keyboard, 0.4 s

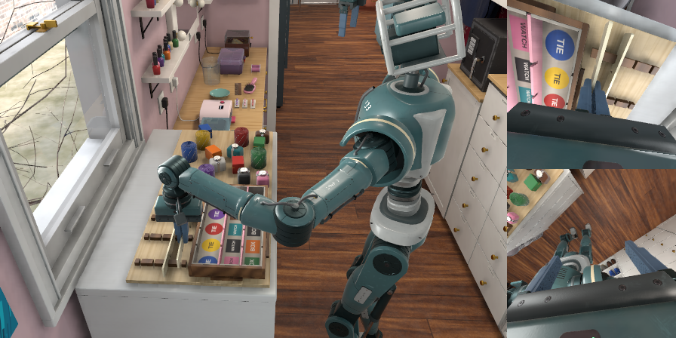R 312 416 1441, 0 100 0, 47 0 88, 110. L -184 776 823, 0 100 0, -100 0 1, 3. Base. Camera 843, 0 56 83, 100 0 0

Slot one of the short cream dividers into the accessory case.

L> d16 r22 s1 q15 x3
